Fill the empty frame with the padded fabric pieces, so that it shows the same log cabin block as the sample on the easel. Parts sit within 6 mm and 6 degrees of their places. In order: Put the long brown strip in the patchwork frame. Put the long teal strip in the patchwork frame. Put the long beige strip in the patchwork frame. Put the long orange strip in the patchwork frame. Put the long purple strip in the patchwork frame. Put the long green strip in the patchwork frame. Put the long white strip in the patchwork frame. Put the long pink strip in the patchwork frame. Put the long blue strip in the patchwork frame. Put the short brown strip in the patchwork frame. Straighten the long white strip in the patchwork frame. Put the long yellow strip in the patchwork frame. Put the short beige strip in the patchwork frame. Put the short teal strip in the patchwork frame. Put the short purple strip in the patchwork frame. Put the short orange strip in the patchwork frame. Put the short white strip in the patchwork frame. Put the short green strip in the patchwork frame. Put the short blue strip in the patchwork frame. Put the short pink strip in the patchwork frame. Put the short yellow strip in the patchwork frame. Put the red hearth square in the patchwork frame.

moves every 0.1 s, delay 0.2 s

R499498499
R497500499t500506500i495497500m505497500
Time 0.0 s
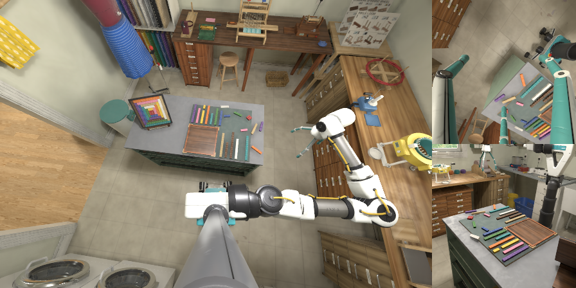C568 R625708337500600500400500498175t500404700i583548700m417548700e635646246

R493502500t500512500i490494500m510494500
R487506502t500511500i490494500m510494500
R481510503500501500500t500511500i491495500m509495500
R475515505t500511500i490495500m510495500
R470518506500501500500t500511500i491495500m509495500
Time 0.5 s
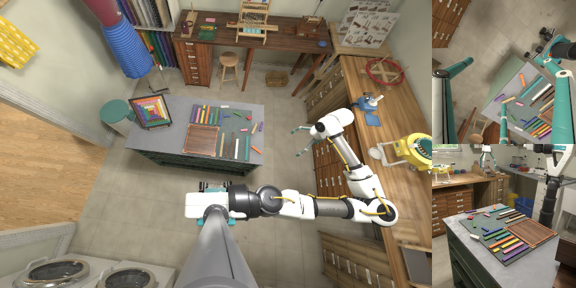C568 R624708337500600500400500498160t500414700i575543700m425543700e635646246

R467520507500501500500t500511500i491495500m509495500
R466520508t500511500i491494500m509494500
R466521508501502500500t500511500i491494500m509494500
R465521507t500511500i490494500m510494500
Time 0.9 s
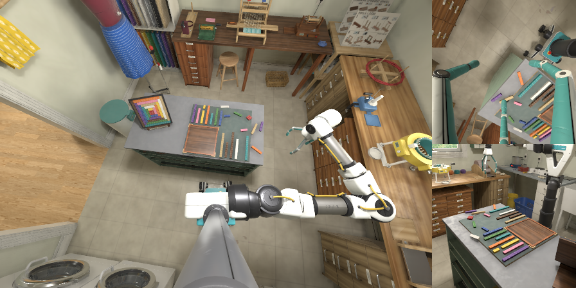C568 R616714339500600499400500499128t500430700i561536700m439536700e635647250

R465521507t500511500i490495500m510495500
R465520507500501500500t500511500i490495500m510495500
R466520508t500512500i490494500m510494500
R466521507500501500500t500512500i490494500m510494500
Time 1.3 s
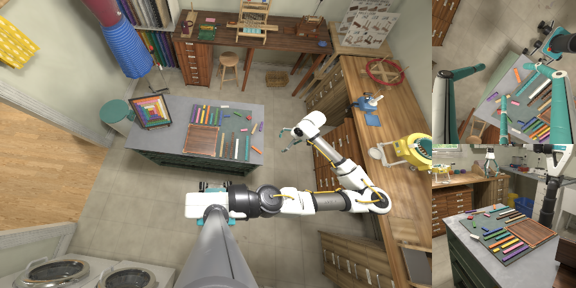C568 R605722342500600500400500501098t500446700i548528700m452528700e635648255

R466521507500502500500t500512500i490494500m510494500
R465521507t500512500i489494500m511494500
R465521508t500513500i489494500m511494500
R466521508501501500500t500506500i490494500m510494500
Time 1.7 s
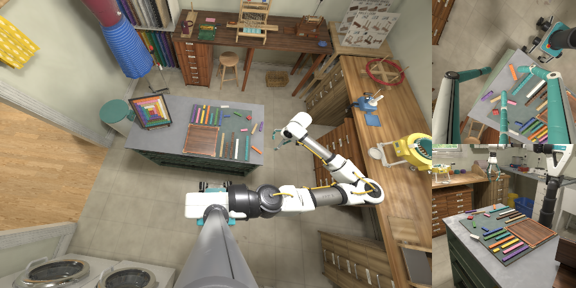C568 R594729344501600499400501502068t500462700i536520700m464520700e635651263

R466521507t500504500i495497500m505497500
R466520507501502501500t500504499i496498499m504498499
R465521507t500502500i499499500m501499500
R465521507e492511526
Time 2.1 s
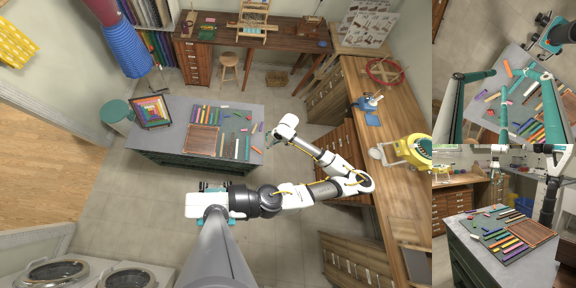C568 R583736347501600500400501504041t500473700i523513700m477513700e633655272

R466521507500501500500t500499500
R466520508
R466520508500502500500
R466521507
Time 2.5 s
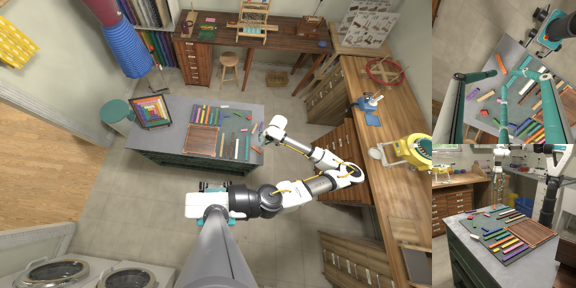C568 R572743350500600500400500505038t500475700i522513700m478513700e631659281

R466521507
R466521507501501500500
R466521507501501500500
R466521507501502500500
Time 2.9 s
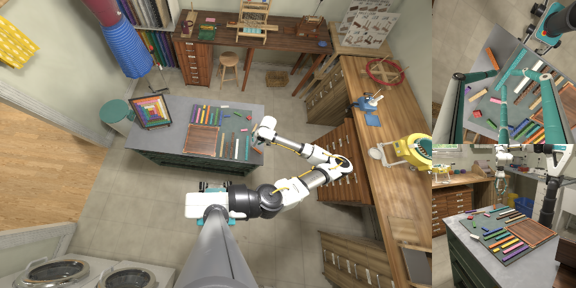C568 R562751353500600499400500507038t500475699i522513700m478513700e627665290

R466521507
R465521507
R465521508500501500500
R465521508
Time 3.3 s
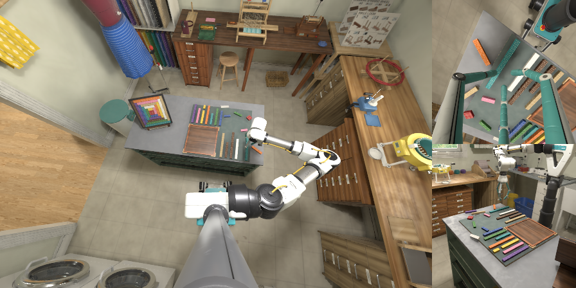C568 R551758355500600500400500509038t500475699i522513700m478513700e621671299

R466521507500502500500
R466521507e480515520
R466521507
R466521507501501500500
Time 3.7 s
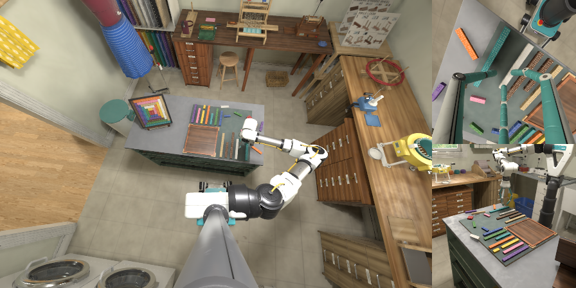C568 R540765358500600499400500510038t500475699i522513700m478513700e614678307

R468518507
R470515506501501500500
R476512505
R482511503
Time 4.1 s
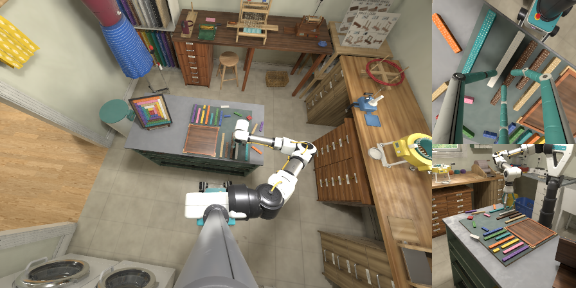C568 R531772360500600499401500511038t500475699i522513700m478513700e606683314

R489508502
R494504500500501500500
hold
hold
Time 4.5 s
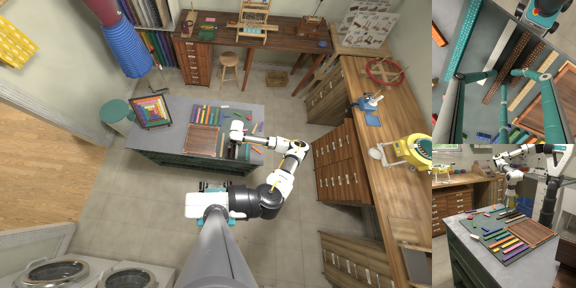C568 R524776362500600500401500512038t500475699i522513700m478513700e601687317

R499499499
hold
hold
hold
R499498499
hold
hold
R499498498
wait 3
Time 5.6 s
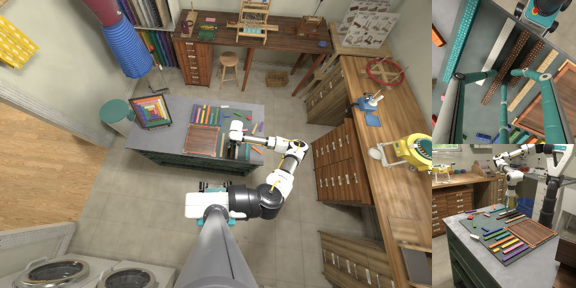C568 R523777362500600500401500513038t500475699i522513700m478513700e601687317

R499508500
R499516500
R499518500
R499515499
hold
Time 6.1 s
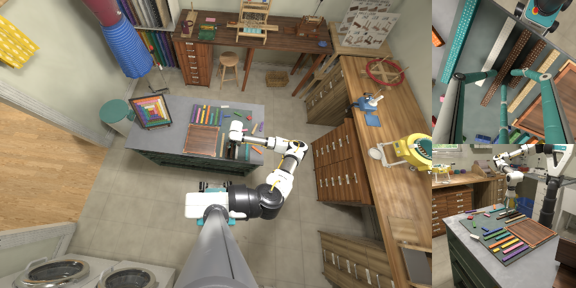C568 R523779362500600500401500513038t500475699i522513700m478513700e600688317

hold
hold
R499500499t500502500i497498500m503498500
Rt500505500i495497500m505497500
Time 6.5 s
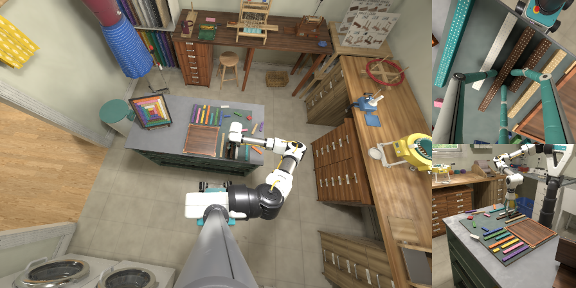C568 R523783362500600500401500513038t500475699i522513700m478513700e600690317

Ri495497500m505497500
Rt500505500i495497500m505497500
Rt500501500i498499499m502499499
Rt500505498i493496497m507496497
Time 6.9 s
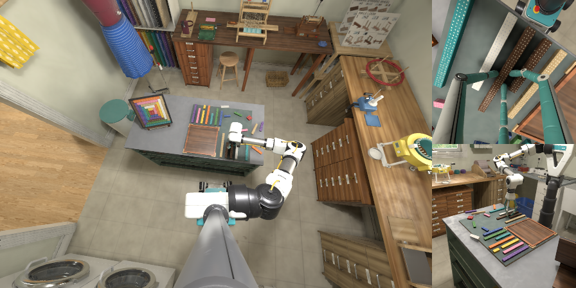C568 R523783362500600500401500513029t500479699i518510700m482510700e600690317

R499498499t500507498i492495497m508495497
R499492499t500508498
R499484499m505495498
R499476499t500506498i494495498m506495498
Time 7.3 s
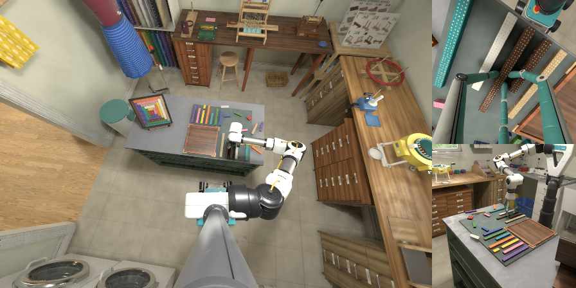C568 R523783362500600500401500513023t500480699i514509699m486509699e600690317

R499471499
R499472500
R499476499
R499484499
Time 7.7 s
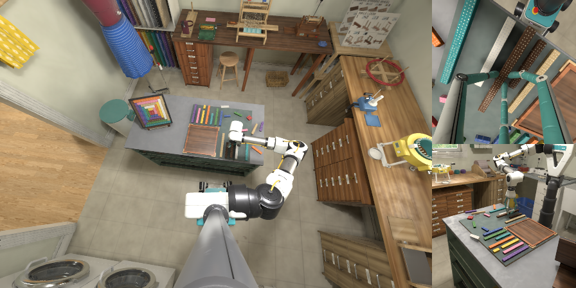C568 R523777362500600500401500513022t500480699i513509698m487509699e601688317

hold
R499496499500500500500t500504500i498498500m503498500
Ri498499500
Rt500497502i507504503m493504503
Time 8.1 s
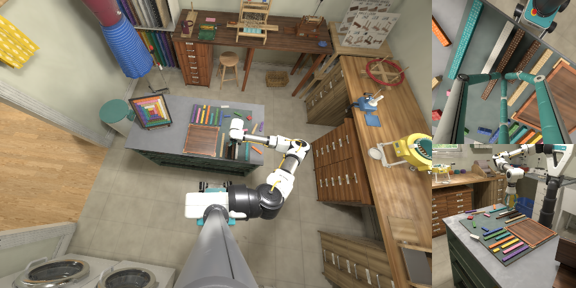C568 R523771362500600500401500513009t500486697i508504697m492504697e602685318

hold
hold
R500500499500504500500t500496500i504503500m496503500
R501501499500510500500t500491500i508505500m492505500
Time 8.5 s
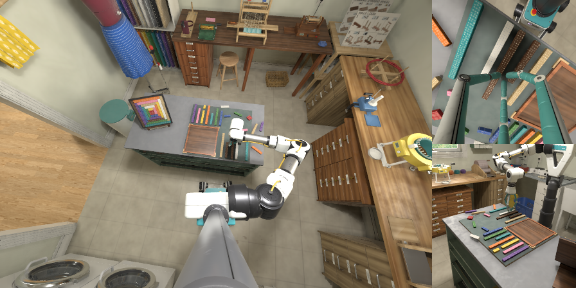C568 R523771362500600500401500513016t500485699i512507699m488507699e602685317

R502503499500519500500
R503504499500527500500t500495500
R504505498500535500500m498501500
R505505498500540500500
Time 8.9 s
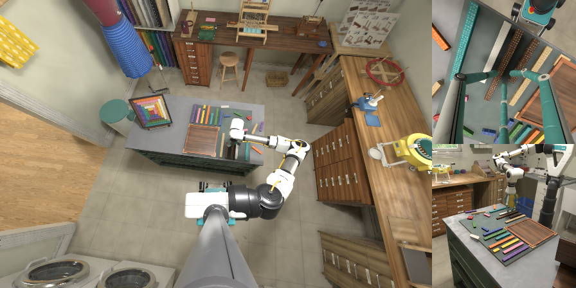C568 R524771362500600500402500522035t500476699i520512700m480512700e602686317

R505503498501543500500
R505503499501543499500
R505503499500540500500
R504505498500536500500e503506493
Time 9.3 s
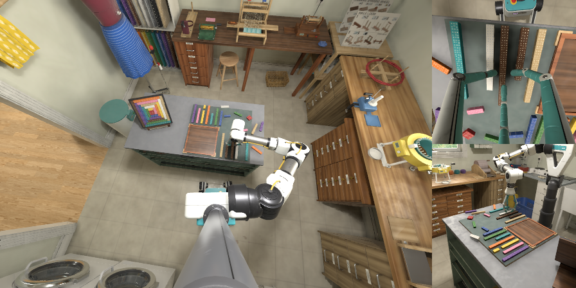C568 R525773362500600500420500560038t500475699i522513700m478513700e603689314

R503507499500528500500
R502508498500520500500
R501506499
R500503499
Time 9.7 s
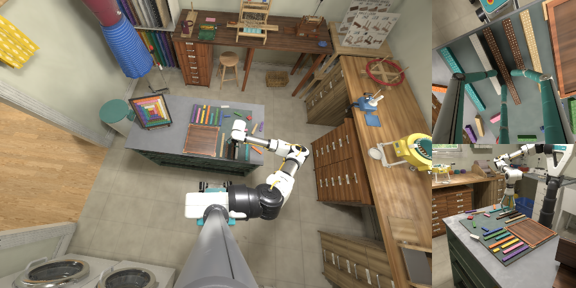C568 R527775362500600500448500586038t500475699i522513700m478513700e603692312

hold
hold
hold
R499507499
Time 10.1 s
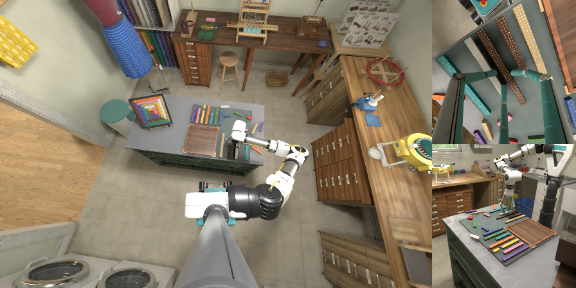C568 R527777362500600500460500592038t500475699i522513700m478513700e603693311

R499515499
R499518499500500499500
R499514499
R499508499
hold
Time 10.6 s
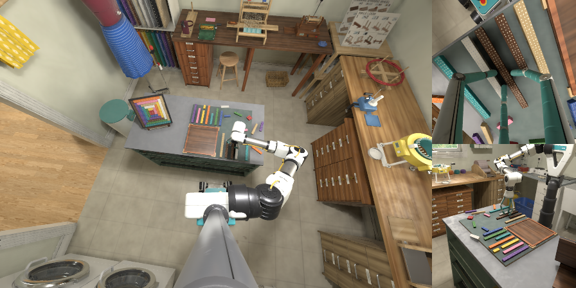C568 R527780362500600500460500592038t500475699i522513700m478513700e602695311

hold
Rt500502500i497498500m503498500
Rt500504500i496497500m505497500
Rt500504500i496497500
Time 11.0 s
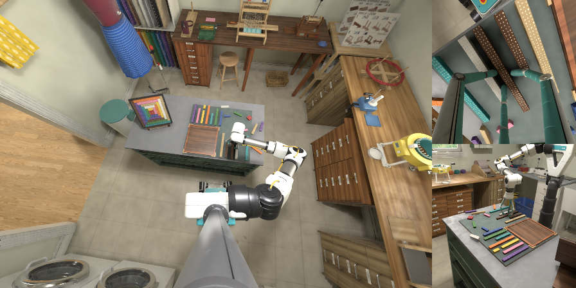C568 R527783362500600500460500592038t500475699i522513700m478513700e602696311

Rt500504500i495498500m505497500
Rt500504501i496498500
Rt500504501i500500499m501500500
Rt500502499i495497498m505498498
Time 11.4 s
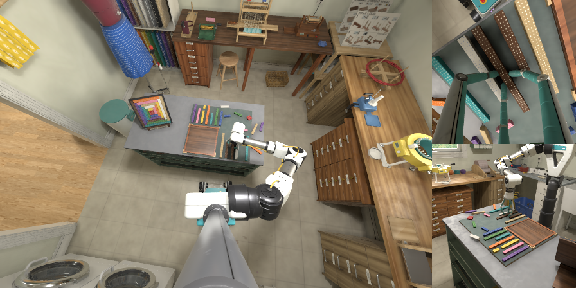C568 R527783362500600500460500592028t500480699i518510700m483509700e602696311

Rt500506497i489494496m510495496
R499498499
R499492499
R499484499i489494497
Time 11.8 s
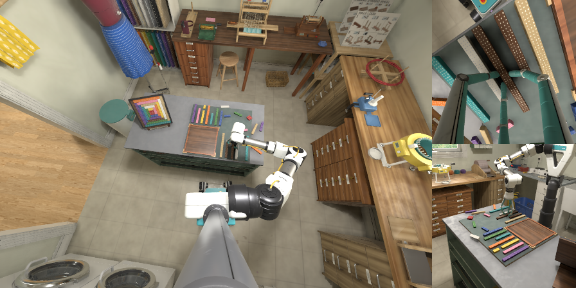C568 R527783362500600500460500592023t500482699i517510699m485507699e602696311

R499476499m508498498
R499471499
R499472499
R499476499
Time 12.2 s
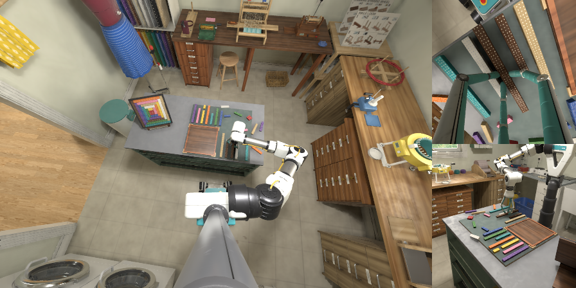C568 R527778362500600500460500592023t500483698i517510700m486507698e602694311

R499484499m508499498
hold
hold
hold
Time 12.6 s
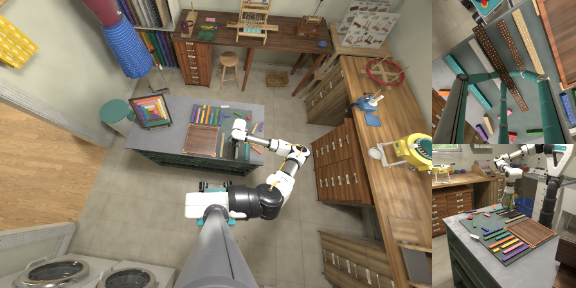C568 R527771362500600500460500592023t500483698i517510700m486507699e603691312

hold
B501503502
B505512508
Rm509500498 B510526515
B514539522
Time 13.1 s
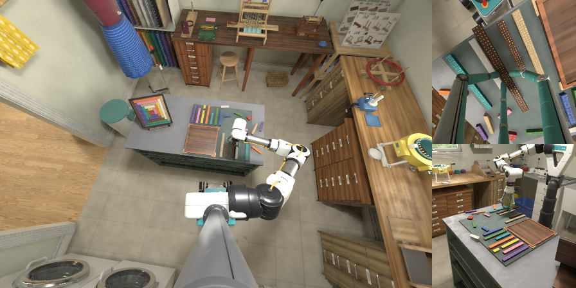C568 R527771362500600500460500592023t500483698i517510700m486507699e603691312

B518548528
Rm507496498 B520554532
B521556534
B520554533
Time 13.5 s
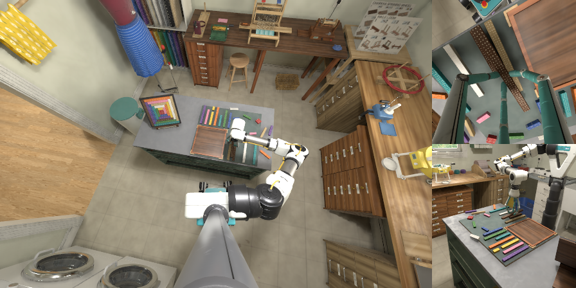C568 R523771362500600500460500592023t500483698i518510700m486508699e597692314

B518548530
Ri490494497m508499498 B515539525
B511528518
B506516510
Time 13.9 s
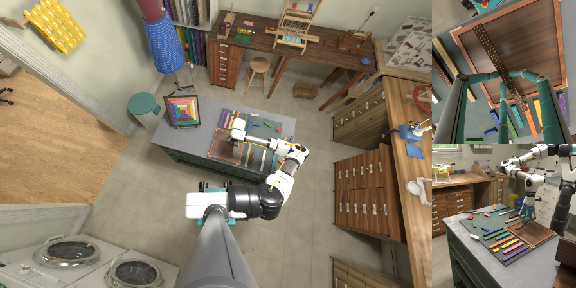C568 R527771361501600500460501592022t500483698i517510700m486506699e604691312

hold
hold
hold
hold
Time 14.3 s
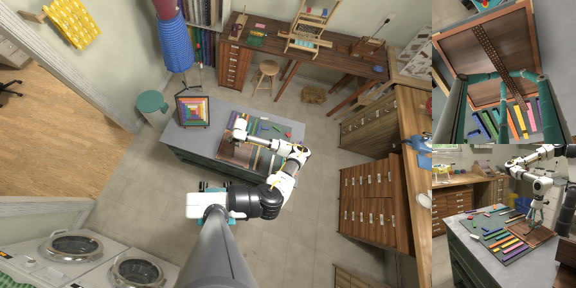C568 R531771362501600500460501592022t500483698i517509700m486506699e609691311

hold
hold
hold
hold
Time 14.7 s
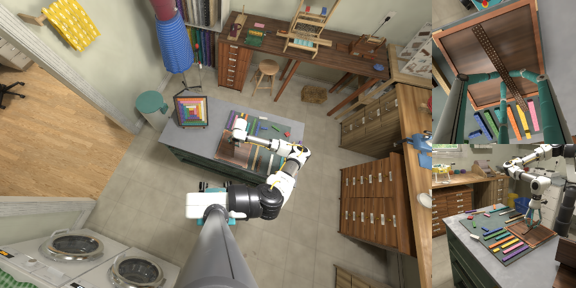C568 R528771362500600500460500592022t500483698i517509700m486506699e603691312

Rm508500498
hold
hold
R480504501502507503500m507497498
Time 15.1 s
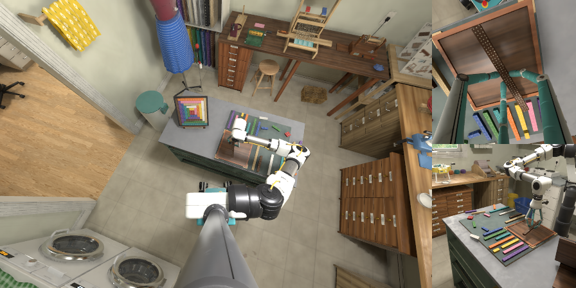C568 R527771362501600500460500592022t500483698i518509700m486506699e603691312

R461508504504513507500
R448512505505517509500
R449511505506517509500
R463507503505512507500
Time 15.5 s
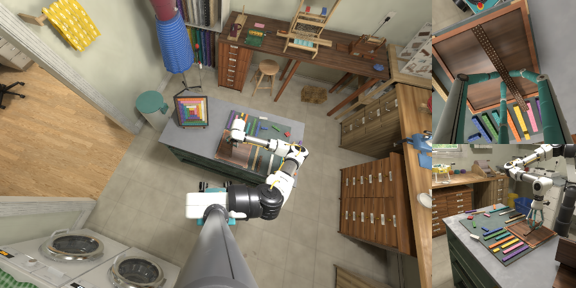C568 R524772362499600501463499593022t500483698i518509700m486506699e601694313

R479503501
hold
hold
Rm508499498
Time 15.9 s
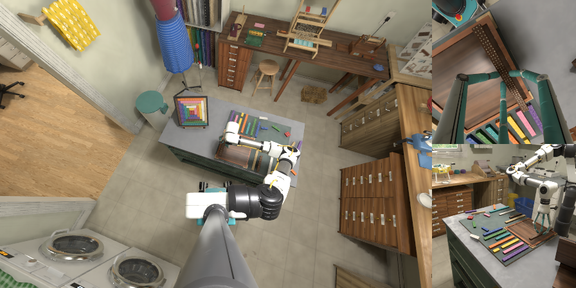C568 R509775364490599507480491598022t500483698i518509700m486506699e595700314

hold
R499502499
R498507499501499499500
R497512500501498499500
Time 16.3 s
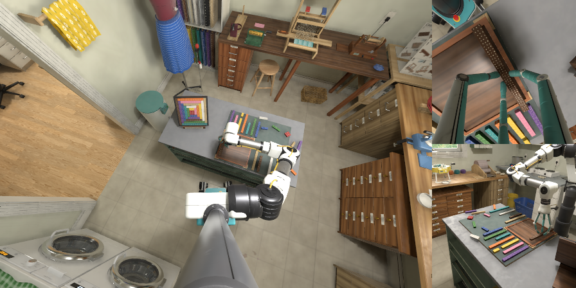C568 R508775365490599508481490598022t500483698i518509700m487506699e595700313

R496513499
R496510499
R496506497
R496503497499500500500
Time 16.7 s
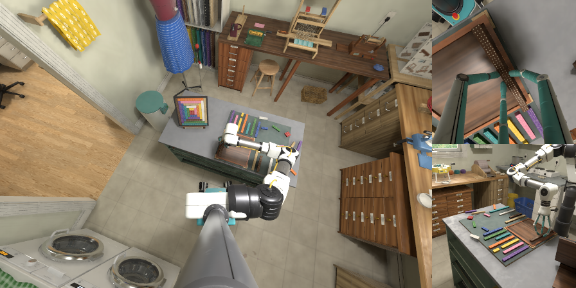C568 R508778365490599508480490597022t500483698i518509700m487506699e594702313

R496502499497500501500
R496502500496500501500t500502499i494497498m504499499
R497501501t500499500i500499500m500499500
Ri501501500m499500500
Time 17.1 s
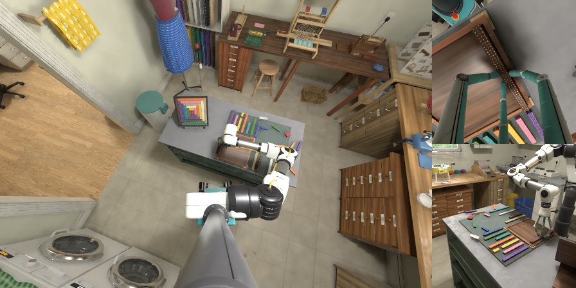C568 R507781364490599507479491597022t500483698i518509700m487506699e593703313

Rt500499500i502501500m499501500
Rt500498500i502501500m498502500
Rt500497500i503502500m498502500
Rt500493500i505503500m494505500
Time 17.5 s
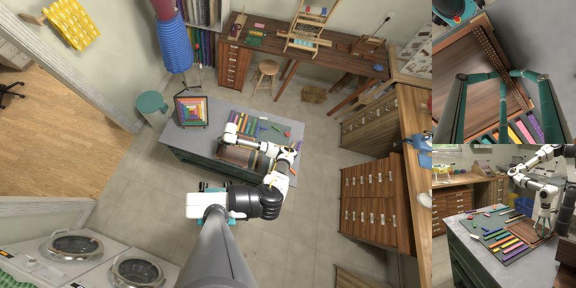C568 R506781365489599505479493598025t500482698i519510700m485506699e592703314

Rt500494500i504504500
Rt500497501i503503500
Rt500500501i500501500m498502501
Ri499499500
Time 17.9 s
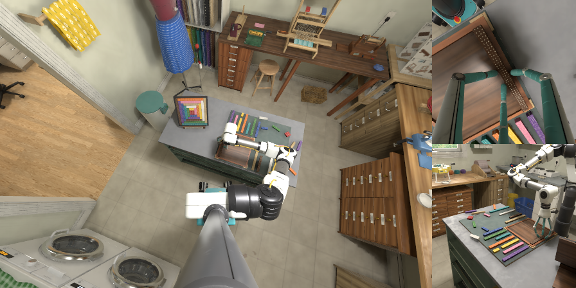C568 R506781365489599505479493598037t500475698i523513700m480511699e592703314

Ri498499500
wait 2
R499493499i498499500
R501487498
R506482496
R514481493e517486496
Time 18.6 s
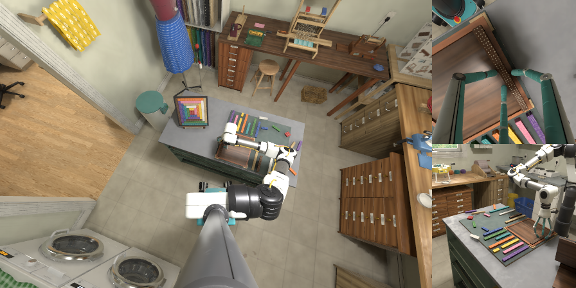C568 R506781364489599505479493598039t500475699i522513700m478513700e592703314

R528484487499500499500i501500500
R542487481
R554491477499501498500
R562494473
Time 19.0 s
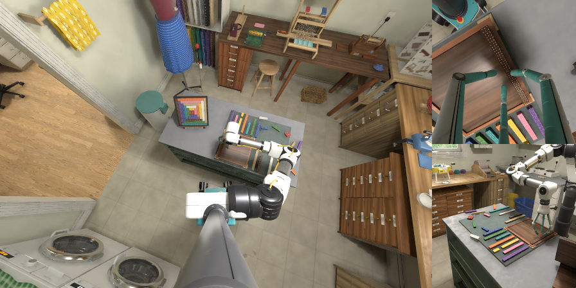C568 R509776363489599505479493598038t500475699i521512700m478513700e597699313

R566496471499500498500
R568497471499500498500
R569498470499500498500
R569499470499500498500
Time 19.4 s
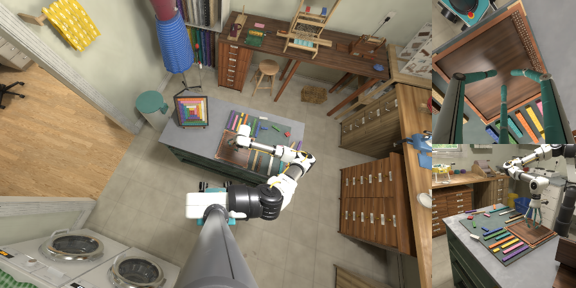C568 R527774356491599504480494598039t500475699i522512700m478513700e612692301

R569499470499500498500
R568498471499500497500
R568498471
R568498471498501498500
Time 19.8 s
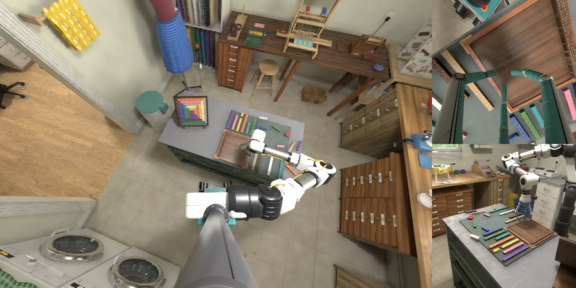C568 R553773346493600503480495598039t500475699i522512700m478513700e625681285

R569498471498501498500
R569498471
R569498471499500497500
R569498470
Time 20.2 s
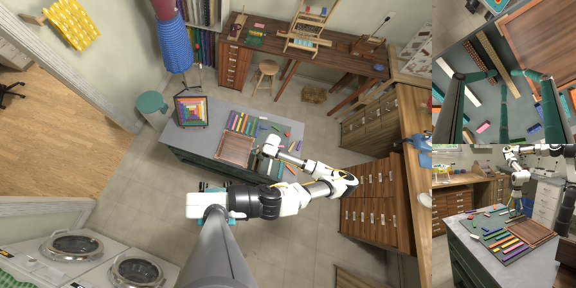C568 R572773338495600502480497598039t500475699i522512700m478513700e633666270

R569499470499500497500
R568500471
R564502473499500498500e500472474
R557504476500500498500e499478479
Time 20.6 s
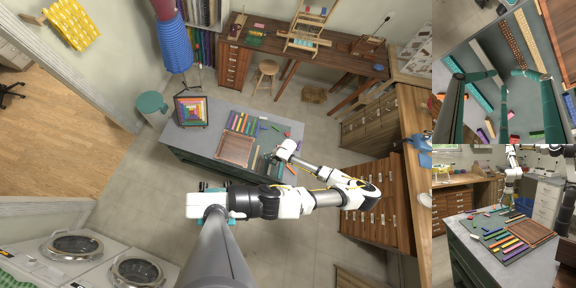C568 R598773328497600501480499598039t500475699i522512700m478513700e635651258

R543507481500500498500
R529508486
R515506492
R507502496
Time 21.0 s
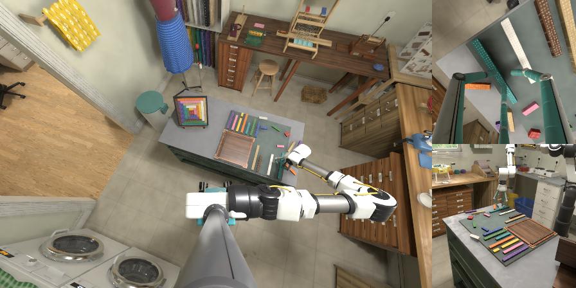C568 R618775320499600500480500598039t500475699i522512700m478513700e635643251

hold
hold
hold
hold
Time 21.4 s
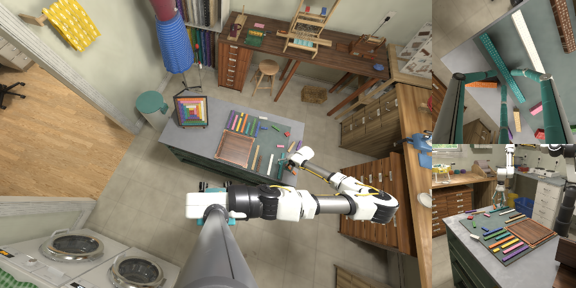C568 R622777318500600500480500598039t500475699i522512700m478513700e635642250

hold
R497499499
hold
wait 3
R498507499
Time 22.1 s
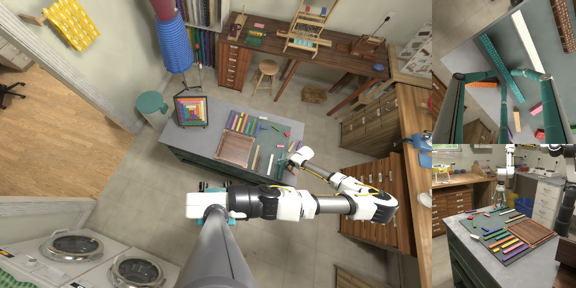C568 R621777318500600500480500598039t500475699i522512700m478513700e635642250

R498515499500501500500
R498518499
R498515499t500503500i497499500m503498500
Rt500505500i495498500m505497500
R499503499t500505500i495497500m505497500
